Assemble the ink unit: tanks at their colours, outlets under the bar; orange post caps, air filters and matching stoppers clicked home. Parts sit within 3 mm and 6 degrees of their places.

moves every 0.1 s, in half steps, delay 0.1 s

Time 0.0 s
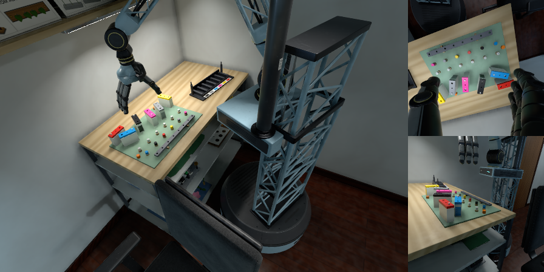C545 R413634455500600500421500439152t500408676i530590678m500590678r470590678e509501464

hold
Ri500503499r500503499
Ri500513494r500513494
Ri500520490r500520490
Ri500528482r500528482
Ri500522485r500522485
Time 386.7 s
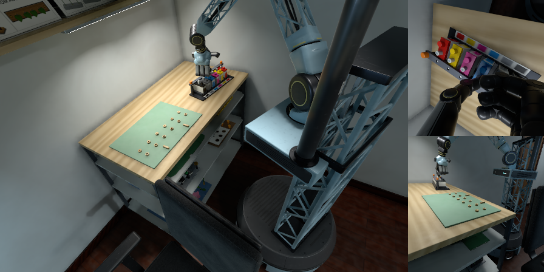C545 R488665563511593534472536411000t500500676i530514633m500515632r470514633e557524498

R475508471
R490510488
R497510495
R500518500
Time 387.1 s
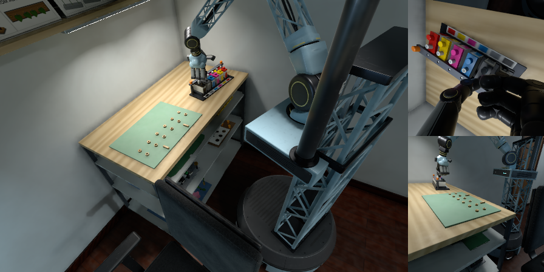C545 R482665557512593534472536411000t500500676i530514633m500515632r470514633e552524496

R502524500
R502524500
R502518500t500499501
R502502500
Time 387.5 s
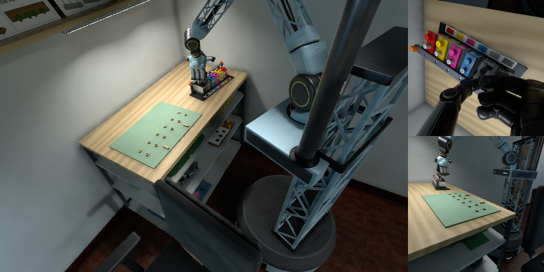C545 R482667556511593535472536411000t500501675i530514633m500515632r470514633e551525496

R497484495
R478482476e496494491
R461488454e482498489
R461502456
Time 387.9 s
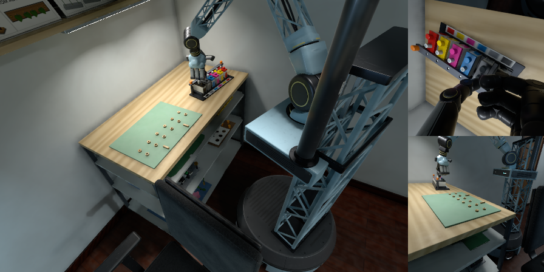C545 R481664555511593534472536411000t500500676i530514633m500515632r470514633e552524495

R473506471
R490508488
R497512495
R500520500
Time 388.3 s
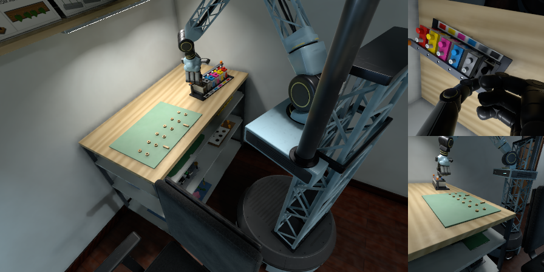C545 R475665548512593534472536411000t500500676i530514633m500515632r470514633e548524493

R500524500
R500524500
R502520500
R502502500
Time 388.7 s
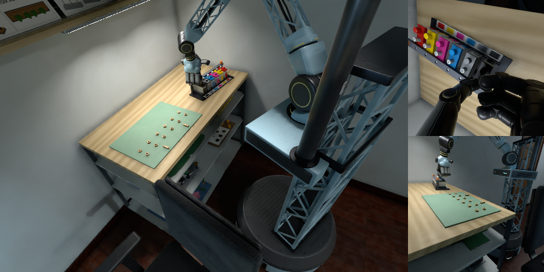C545 R475667548511593535472536411000t500500675i530514633m500515632r470514633e547525494

R504484499t500501501
R516482489
R529488477
R527502476
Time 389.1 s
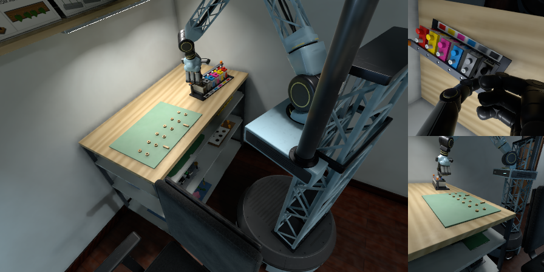C545 R476665547512593534472536411000t500500676i530514633m500515632r470514633e548523492

R517508485
R507508493
hold
R500500500
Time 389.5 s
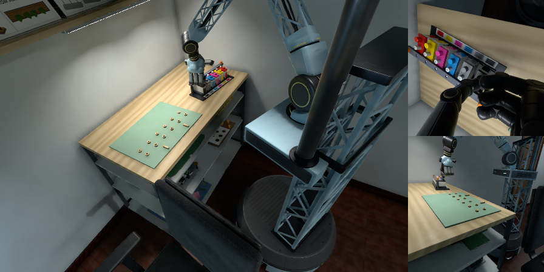C545 R480666543511593534472536411000t500500676i530514633m500515632r470514633e550521490

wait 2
R500504500
R500510500
R500522500
R500530500
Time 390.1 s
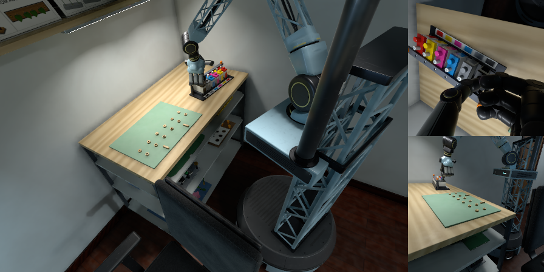C545 R480667543511593534472536411000t500500676i530514633m500515632r470514633e549521491

R500530500t500499500e493516517
R500524500
R502504500t500500501
R506484503
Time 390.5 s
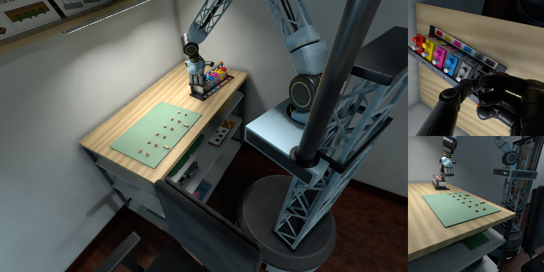C545 R480667543512593535472537411000t500500675i530514633m500515632r470514633e549522492

R522480526
R541486546
R541502546
R525508529
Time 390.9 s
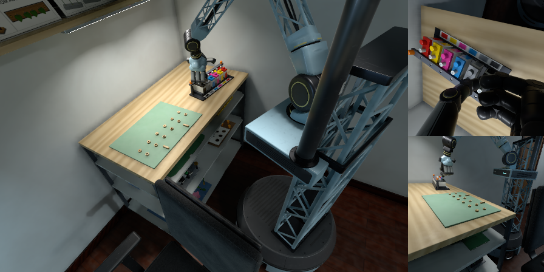C545 R484665548512593534472536411000t500500676i530514633m500515632r470514633e553520492

R510508512
R504510503
R502520500
R500530500
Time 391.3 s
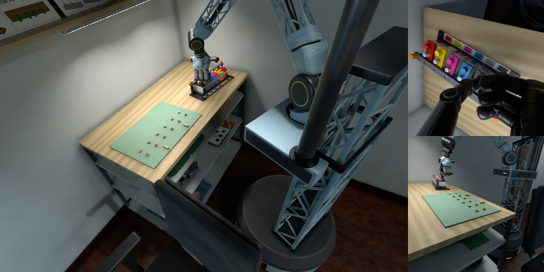C545 R488667552511593534472536411000t500500676i530514633m500515632r470514633e554521493

R500530498
R500524498
R500504498
R504484503t500501501e516496501
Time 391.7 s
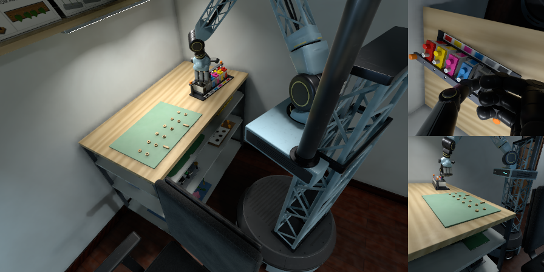C545 R488667552511593535472537411000t500499675i530514633m500515632r470514633e553521493

R522480526
R541486546
R541502546
R525508529
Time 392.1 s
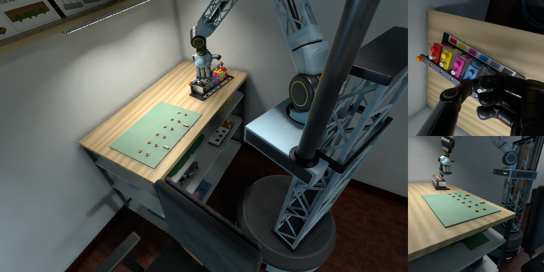C545 R492665557512593534472536411000t500500676i530514633m500515632r470514633e558521494

R510508512
R503510505
R500522500
R500530500
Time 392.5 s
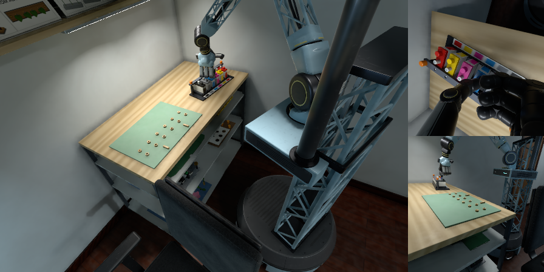C545 R495666561511593534472536411000t500500676i530514633m500515632r470514633e560522496

R498530498
R500524498
R500504498
R504484503
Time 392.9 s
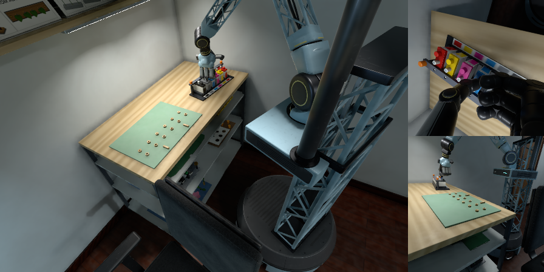C545 R495667561511593535472537411000t500499675i530514633m500515632r470514633e559522496

R522480526
R541486546
R541502546e529508519
R525508529
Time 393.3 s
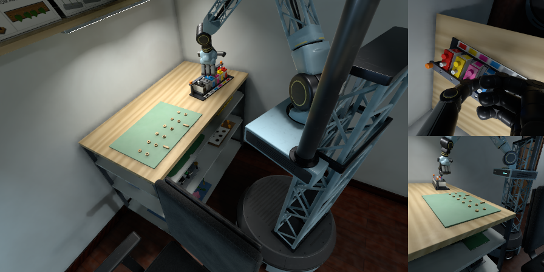C545 R499665565512593534472536411000t500500676i530514633m500515632r470514633e562521496

R510508512
R504510503
R500520500
R500528500
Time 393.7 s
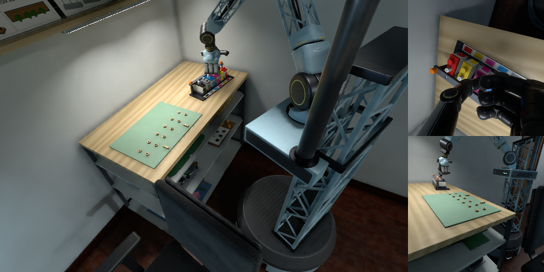C545 R503667569511593534472536411000t500500676i530514633m500515632r470514633e565523499

R498530498
R500524500t500499501
R500504500
R503484505
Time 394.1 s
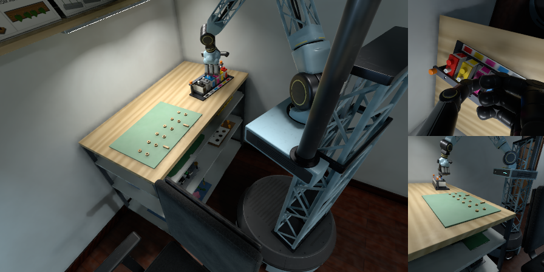C545 R503667569511593535472536411000t500500675i530514633m500515632r470514633e564523499

R522480524
R539486544
R539500544
R525508531
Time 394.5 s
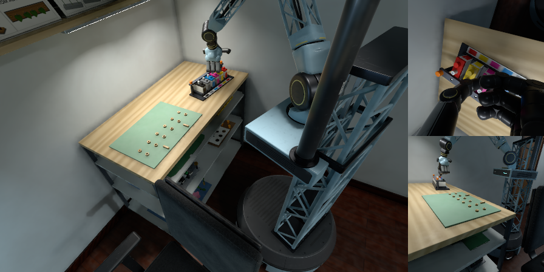C545 R507665574512593534472536411000t500500676i530514633m500515632r470514633e567522499

R512508512
R504510503
R500522500e498512512
R500530498
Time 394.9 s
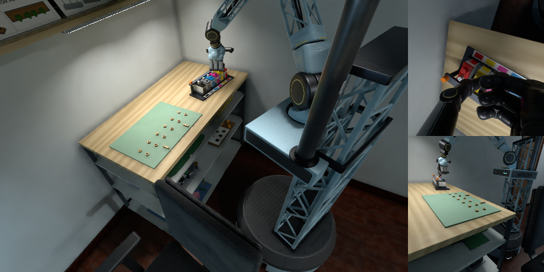C545 R510666578511593534472536411000t500500676i530514633m500515632r470514633e569524501

R500528498
R500522498
R502502498
R506484503t500501501
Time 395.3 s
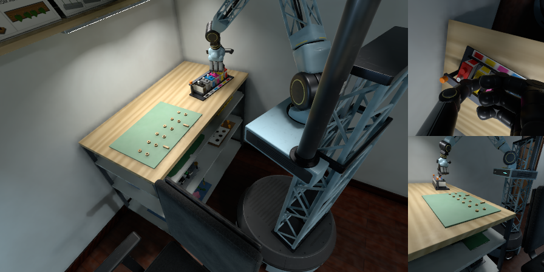C545 R510667578511593535472537411000t500499675i530514633m500515632r470514633e569524502

R522480526t500501501
R539486546t500501500
R539502546
R525508531
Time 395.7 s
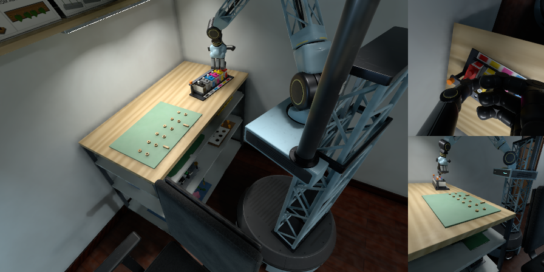C545 R514665583512593534472536411000t500500676i530514633m500515632r470514633e572524502

R508506512
R503508505
R500522500
R500530500
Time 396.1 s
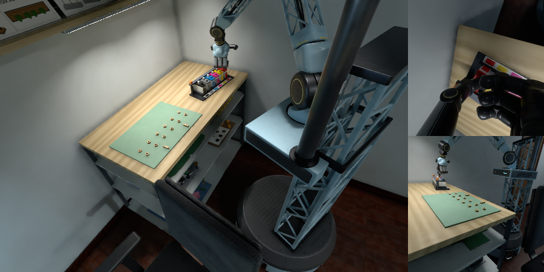C545 R518666587511593534472536411000t500500676i530514633m500515632r470514633e574526504

R500528498
R500524500
R500504498t500500501
R498484498e513496496
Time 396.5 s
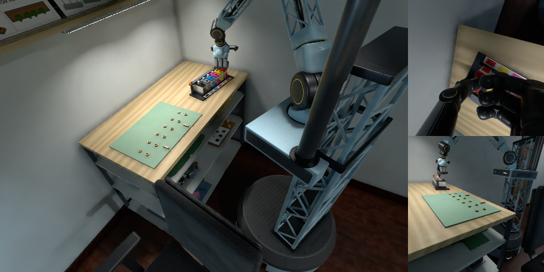C545 R518667587511593535472537411000t500500675i530514633m500515632r470514633e573526504

R500480500
hold
hold
hold
